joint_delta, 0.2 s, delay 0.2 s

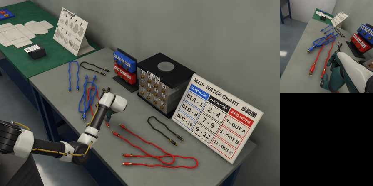R joints 33 29 84 60 -93 -27, 538 -312 918, -14 20 -97, 79 61 1, 14, tips 17 26 107, 17 68 108, 6 44 74, -10 40 66, -22 39 59. Torso joints 363. Base. Camera -425 -873 2010, 73 27 -64, 35 -94 1

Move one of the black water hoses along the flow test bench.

R502467497469497488501t501500499i500500499m499500500r500500500l500500500 B500500500
